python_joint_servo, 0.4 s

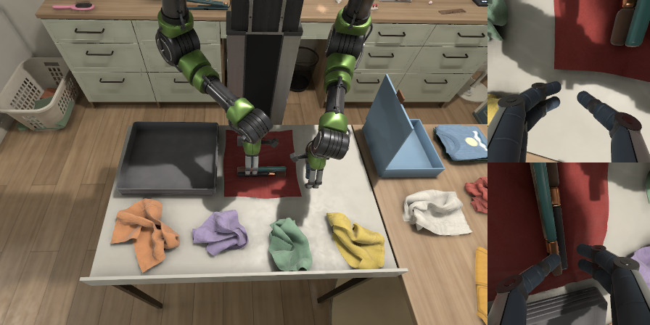R joints -41 -16 100 18 -104 42, 265 -46 61, 23 0 -97, 97 1 23, 22, tips 0 -20 146, 12 19 147, -12 19 147. L joints -14 -16 98 7 -109 15, 313 156 53, 20 0 -98, -98 0 -20, 22, tips 0 20 146, 12 -19 147, -12 -19 147. Torso joints 801. Base. Camera 780 -111 868, -55 4 -83, 3 100 3
right.servo_j([-0.714, -0.282, 1.737, 0.306, -1.808, 0.725])
right.gripper.move(0.022)
right.move_thumb(0.000, -0.020, 0.146)
right.move_index(0.012, 0.019, 0.147)
right.move_middle(-0.012, 0.019, 0.147)
left.servo_j([-0.252, -0.283, 1.713, 0.124, -1.909, 0.269])
left.gripper.move(0.022)
left.move_thumb(0.000, 0.020, 0.146)
left.move_index(0.012, -0.019, 0.147)
left.move_middle(-0.012, -0.019, 0.147)
torso.move(0.801)
base.move(0.000, 0.000, 0.000)

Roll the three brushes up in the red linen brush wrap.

right.servo_j([-0.490, -0.250, 1.701, 0.236, -1.893, 0.507])
right.move_middle(-0.012, 0.020, 0.147)
left.servo_j([-0.346, -0.199, 1.615, 0.187, -1.924, 0.370])
left.gripper.move(0.021)
